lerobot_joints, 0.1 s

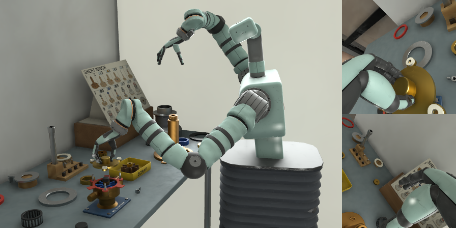R joints 147 49 -87 100 -107 104 -131, 404 1 442, 0 0 -100, 100 0 0, 81, tips 13 -10 103, 18 89 104, 3 90 105. L joints 41 45 1 99 69 -124 80, 564 399 148, 0 0 -100, -89 -45 0, 26, tips 13 -20 104, 17 -59 105, 3 -57 105. Torso joints 241. Base. Camera 64 1647 667, 20 -95 -26, -98 -20 -1
{"right_j1.pos": 147.3, "right_j2.pos": 49.4, "right_j3.pos": -86.7, "right_j4.pos": 100.2, "right_j5.pos": -106.9, "right_j6.pos": 104.0, "right_j7.pos": -131.1, "right_grip.pos": 100, "right_thumb_x.pos": 12.6, "right_thumb_y.pos": -10.3, "right_thumb_z.pos": 103.3, "right_index_x.pos": 17.8, "right_index_y.pos": 89.0, "right_index_z.pos": 104.3, "right_middle_x.pos": 3.4, "right_middle_y.pos": 89.6, "right_middle_z.pos": 105.3, "left_j1.pos": 41.0, "left_j2.pos": 45.3, "left_j3.pos": 1.0, "left_j4.pos": 99.1, "left_j5.pos": 69.3, "left_j6.pos": -124.0, "left_j7.pos": 79.5, "left_grip.pos": 32, "left_thumb_x.pos": 13.3, "left_thumb_y.pos": -19.6, "left_thumb_z.pos": 104.2, "left_index_x.pos": 17.4, "left_index_y.pos": -59.1, "left_index_z.pos": 105.5, "left_middle_x.pos": 2.7, "left_middle_y.pos": -57.3, "left_middle_z.pos": 105.2, "t1.pos": 241.0, "forward.pos": 0.0, "left.pos": 0.0, "turn_left.pos": 0.0}

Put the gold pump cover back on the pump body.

{"right_j1.pos": 147.3, "right_j2.pos": 49.5, "right_j3.pos": -86.7, "right_j4.pos": 100.3, "right_j5.pos": -106.9, "right_j6.pos": 104.0, "right_j7.pos": -131.1, "right_grip.pos": 100, "right_thumb_x.pos": 12.6, "right_thumb_y.pos": -10.3, "right_thumb_z.pos": 103.3, "right_index_x.pos": 17.8, "right_index_y.pos": 89.0, "right_index_z.pos": 104.3, "right_middle_x.pos": 3.4, "right_middle_y.pos": 89.6, "right_middle_z.pos": 105.3, "left_j1.pos": 36.3, "left_j2.pos": 49.3, "left_j3.pos": 5.8, "left_j4.pos": 98.6, "left_j5.pos": 70.5, "left_j6.pos": -119.8, "left_j7.pos": 73.4, "left_grip.pos": 14, "left_thumb_x.pos": 15.0, "left_thumb_y.pos": -40.9, "left_thumb_z.pos": 97.8, "left_index_x.pos": 16.7, "left_index_y.pos": -43.9, "left_index_z.pos": 101.2, "left_middle_x.pos": 3.7, "left_middle_y.pos": -49.8, "left_middle_z.pos": 102.6, "t1.pos": 241.1, "forward.pos": 0.1, "left.pos": 0.1, "turn_left.pos": 0.0}
